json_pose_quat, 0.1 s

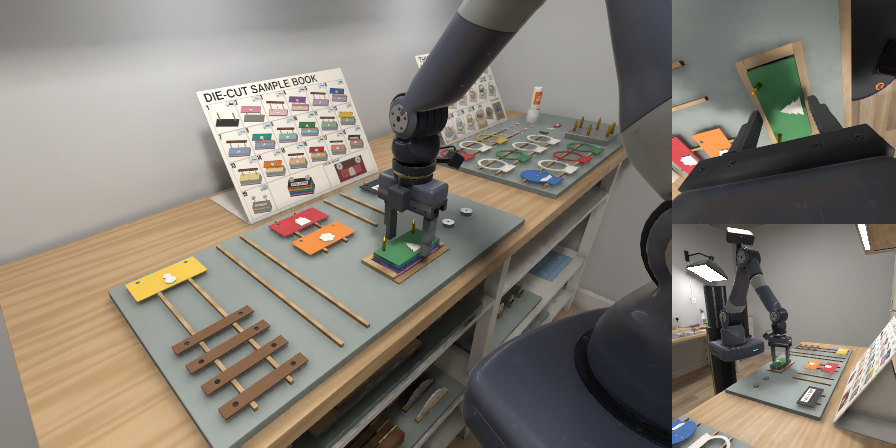R 445 68 51, 0 0 -100, -93 -36 0, 67. Base. Camera -64 402 428, 81 -31 -50, -37 -93 -2
{"arm": {"position": [0.445, 0.068, 0.051], "rotation": [0.001, -0.825, 0.566, -0.002], "gripper": 0.067}, "base": [0.000, 0.000, 0.000]}

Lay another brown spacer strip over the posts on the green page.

{"arm": {"position": [0.446, 0.068, 0.063]}}
